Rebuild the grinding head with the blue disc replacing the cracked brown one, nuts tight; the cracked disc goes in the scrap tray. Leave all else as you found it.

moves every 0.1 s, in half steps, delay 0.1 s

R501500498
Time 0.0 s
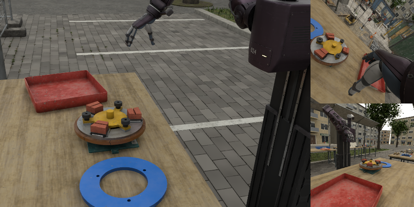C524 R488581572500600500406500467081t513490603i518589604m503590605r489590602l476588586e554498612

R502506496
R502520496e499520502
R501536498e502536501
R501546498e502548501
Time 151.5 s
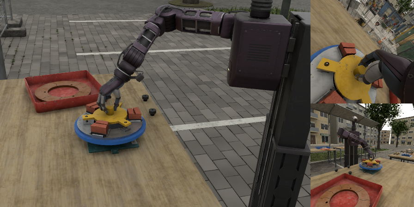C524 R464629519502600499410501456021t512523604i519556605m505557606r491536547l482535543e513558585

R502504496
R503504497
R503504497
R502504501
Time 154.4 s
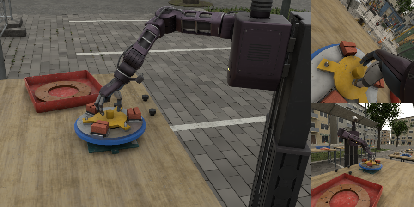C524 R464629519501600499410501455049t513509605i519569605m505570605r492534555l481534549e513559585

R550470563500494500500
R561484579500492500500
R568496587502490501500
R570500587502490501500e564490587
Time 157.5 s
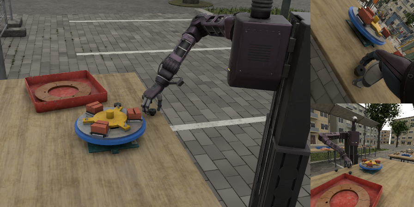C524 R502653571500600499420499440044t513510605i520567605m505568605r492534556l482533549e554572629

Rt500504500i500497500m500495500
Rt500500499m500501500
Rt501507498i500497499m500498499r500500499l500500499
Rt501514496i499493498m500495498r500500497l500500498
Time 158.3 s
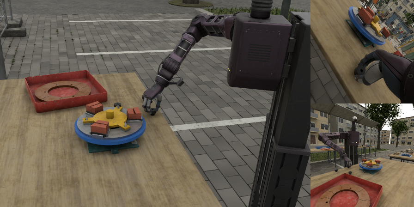C524 R502653571500600499420499440024t513521604i520557605m506558605r492534553l483533548e554572629

R499490497r500500498l500500498
R501480498m500492497r500500498l500500498
R501466498
R501446498r500500498l500501498
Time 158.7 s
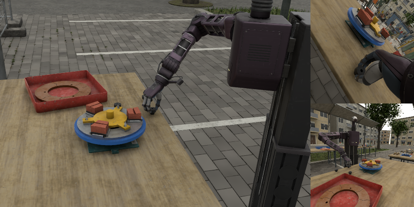C524 R502651571500600499420499440024t513521604i520556605m505557605r492534551l482533546e555571629

R502422496
R499404493
R496398485503498499500r500501499l500501499
R489410462501494498500
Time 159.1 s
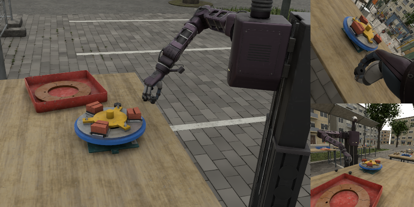C524 R502636570500600499420499440024t513521604i520556605m505557605r492534549l482534544e558562631

R478436433500488500500
R469462409500484500500
R465484400500484500500r500501499
R465496395500482500500
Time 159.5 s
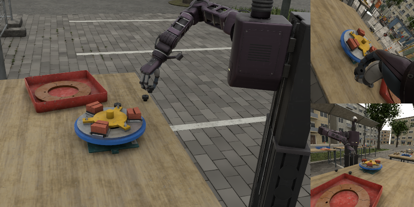C524 R498622558500600500425500434024t513521604i520556605m505557605r492534548l482535543e548554627

R465500395500482500500
R466500396500482500500
R466498396499482502500
R466498396499482502500e436498420
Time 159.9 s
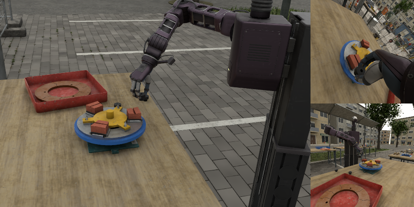C524 R490622537501600500434501425024t513521604i520556605m505557605r492535548l482535543e530554612

R466498398499482502500e439494408
R466498398499484502500
R468500406499484502500
R477508426499488502500
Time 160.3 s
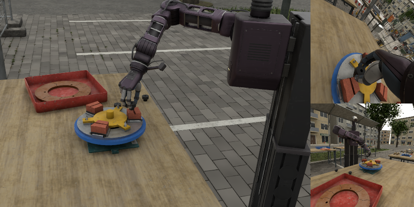C524 R483622515500600500445500417024t513521604i520556605m505557605r492535547l482535543e517554593

R488520459500494500500
R496522485500498500500
hold
hold
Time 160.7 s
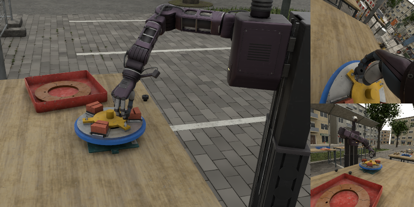C524 R479625505501600500450500414024t513521604i520556605m505557605r492535547l482535543e513557584

R503498499
hold
R503502497
R503508497
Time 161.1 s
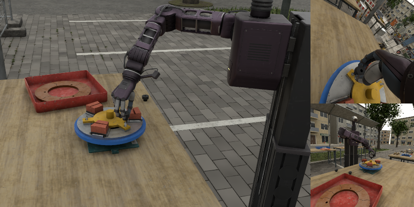C524 R479625505500600500450500414024t513521604i520556605m505557605r492535547l482535543e513557584

R503514497
R503516497
R503516497
R501516498
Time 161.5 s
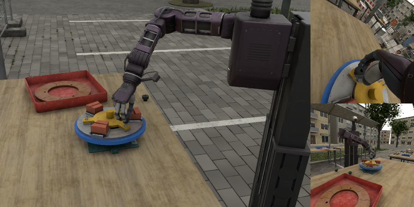C524 R480628505500600500450500414024t513521604i520556605m505557605r492535547l482535543e512559583

R503514499500518500500
R503506499500554500500e504542506
R503500499500584500500
R501500498500600500500
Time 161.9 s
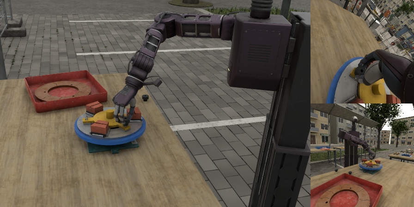C524 R480631505501600500430500429024t512521604i520556605m505558605r492535547l482535543e513564584

R501500498502598501500e491526454
R501500498502562501500
Rt503516496i498491497m500491497r499501499
R502500501500504500500
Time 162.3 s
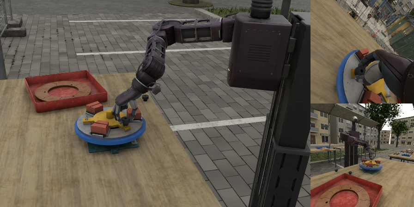C524 R479631504500600500403500475024t511521604i520556605m505558605r492535547l482535543e512571577

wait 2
R503500499t501512497i499494498m500494498
Rt500503500i500498500m500498500
Rt500499500i500501500m500501500
Rt500497500i500503500m500503500
Rt500495500i500506500m500505500r500500501
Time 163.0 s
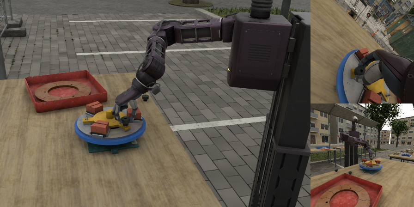C524 R479630505500600500403500476026t513519604i520557605m505558605r491536547l482535543e512571577

Rt500481500i500520500m500519500l501498502
Rt500473499i500529499m500529500r500498505l500499504
Rt500476498i500522499r500499503l500499503
Rt500486498r500499505
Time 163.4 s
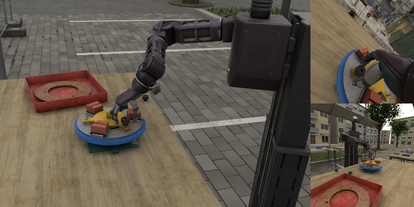C524 R479631505500600500403500476061t512503605i520576606m506576606r491535549l482533545e512571577

Ri500504499r500499504l500500501
Rr500499504l500500501
Rr500500502l500500501
Rr500500501l501500501
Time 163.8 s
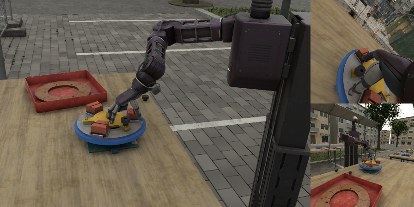C524 R479631505500600500403500476081t512489603i520589604m506589605r491534555l481533547e512571577

Rl501500501
Rl500500501
Rl500500501
Rl500500501
Rl500500501
hold
hold
Rl501500501
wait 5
R501498498500500504500
R503494499498500514500
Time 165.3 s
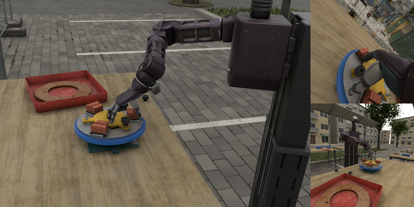C524 R479631505500600500403500476081t512489603i520589604m506589605r491534555l482533550e512571577

R503490499495500526500
R496486498492500532500
R486488498490500531500e504510506
R478494496493500519500
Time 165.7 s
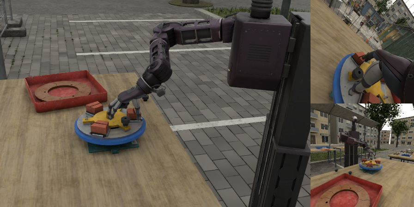C524 R478628505481598495405481476081t512489603i520589604m506589605r491534555l482533550e512573578

R478498494
R486500496
hold
hold
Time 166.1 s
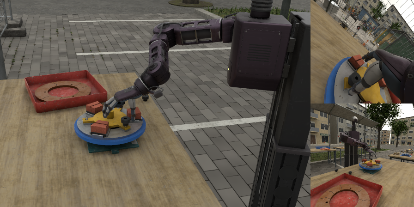C524 R474628504476597493406475476081t512489603i520589604m506589605r491534555l482533550e512574578

hold
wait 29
R490500478502500501500
R477502463
R469502466
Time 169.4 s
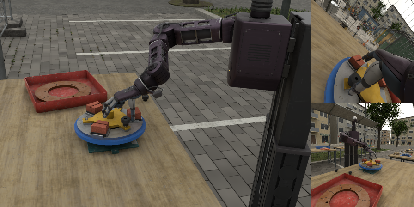C524 R473628503476597494406475476081t512489603i520589604m506589605r491534555l482533550e512574577

R465500481t501503501
R462500507t499505502
R467500529t497506502
R483500543t493507502e505490533
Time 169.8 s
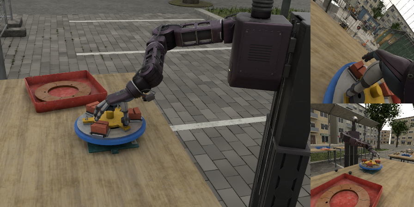C524 R467628498476597494406476476081t519486602i520589604m506589605r491534555l482533550e511574572

R499500550t490506502e508490541
R518502541t484499500e507492536
R535502525t484491497e507500528
R543500498t487487495e502504505
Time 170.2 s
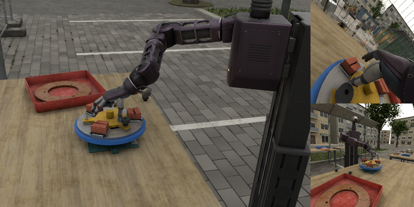C524 R465628506476597494406475477075t517502606i520589604m506589605r491534555l482533550e512573578

R537500473t493488495
R517502459t500494498
R498502457t505497500
R479500468t506501502
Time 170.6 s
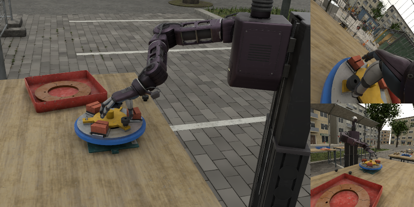C524 R472628503476597494406475476081t504487600i520589604m506589605r491534555l482533550e512574576

R466498482t507505503
R461500504t504509504
R463500527t500513505
R478500543t496514505e505490533
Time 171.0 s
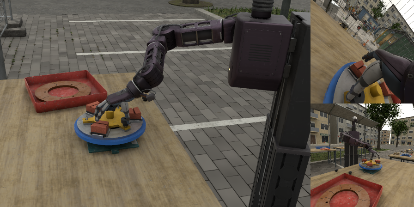C524 R468628498477597494406476476081t517481600i520589604m506589605r491534555l482533550e511574572

R496502551t491513504e508490541
R515504544t483509503
R530506531t480499500
R538506504t482488497
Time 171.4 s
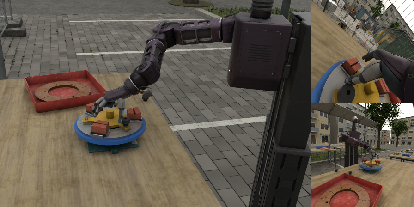C524 R466628505476597494406475478071t526506606i520589604m506589605r491534555l482533550e512573578

R537504477t488482495
R522500457t495483495
R503500451t502487496
R482498463e492496465
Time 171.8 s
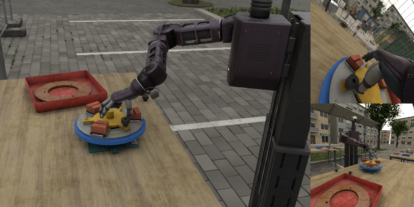C524 R471629503476597494406475476081t500493601i520589604m506589605r491534555l482533550e512575577

R468498479t512501502
R460498501t512509505
R459498523t506514506
R472500542t499516506
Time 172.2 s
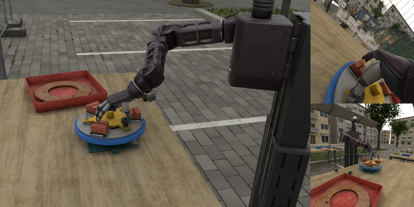C524 R468629498476597494406476476081t515480598i520589604m506589605r491534555l482533550e511574572

R494502552t491515505
R515502544t487512504
R530504529t486501501e507500528
R539504501t489491498e501502503
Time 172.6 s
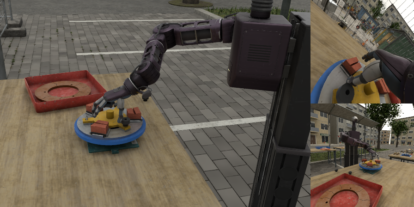C524 R466628505476597494406475477070t523507606i520589604m506589605r491534555l482533550e512574578

R538502476t492486497e497506483
R523500455t497483496e493504468
R506500450t505484497
R486500458t513491500
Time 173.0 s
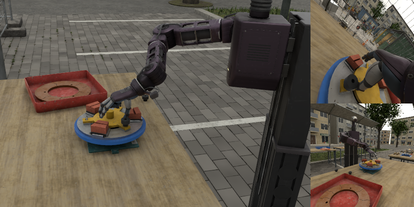C524 R471629504476597494406475476077t498500602i520589604m506589605r491534555l482533550e512574577

R473498472t518500503
R465496490t522506505
R464498506t526509507
R483500518t527506506
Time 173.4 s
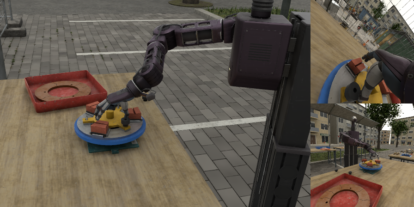C524 R467629502476597494406475475081t492489598i520589604m506589605r491534555l482533550e512574573

R507502532t525502503e506494534
R525500531t519500500
R536500517t512495498
R541500492t507488497
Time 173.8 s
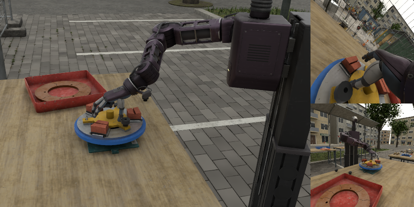C524 R465629506476597494406475476072t520504605i520589604m506589605r491534555l482533550e512573579

R541500468t505484497
R529500452
R514500445t511484498
R497500450t518485498
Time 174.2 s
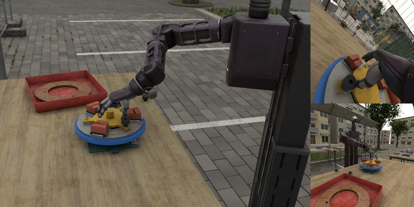C524 R469629505475597495406475476070t505507604i520589604m506589605r491534555l482533550e512575577

R485500462t525488499
R482500483t530491500e498498490
R484502510e500494509
R492500536t513492498
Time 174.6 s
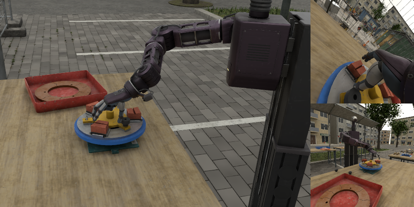C524 R466629499476597494406475474077t515500604i520589604m506589605r491534555l482533550e511575572

R502500547t506497499
R518500537500502500500t497495500
R534502522t491491500
R543502498t489485499
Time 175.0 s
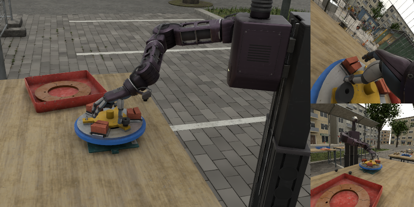C524 R465629506476597494406475477071t535506604i520589604m506589605r491534555l482533550e512574578

R543502478t488478497
R531502461t490470495e493502468
R518504456t494465494
R497506468t494463494
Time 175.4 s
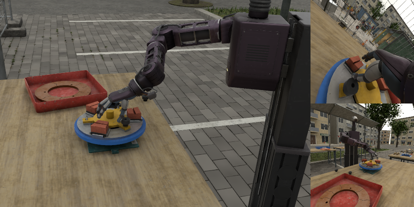C524 R469629503475597494406475477058t521519605i520589604m506589605r491534555l482533550e512575576

R476506489t493473493
R465500510t497492499
R470500528t495501501
R483498541t492507503
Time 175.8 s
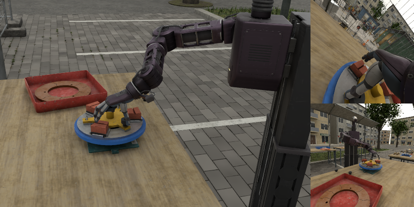C524 R467629499476597494406476477081t521480598i520589604m506589605r491534555l482533550e511575572

R498496547t489509504
R516488542t484505504e507486538
R525480536e505480533
R536478517e500482513
